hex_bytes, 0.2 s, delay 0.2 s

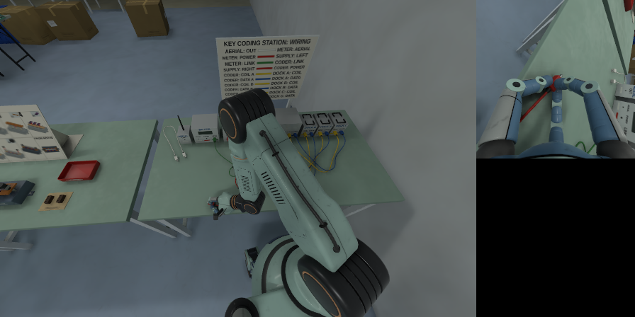R -124 751 241, -72 67 17, -11 -37 92, 8, tips 0 -14 144, 5 3 141, -12 10 145. Base. Head -11 56. Camera 767, 0 83 55, 100 0 0

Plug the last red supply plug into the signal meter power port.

8268147DB800800800FFF800800800800800800800800800800800800800800
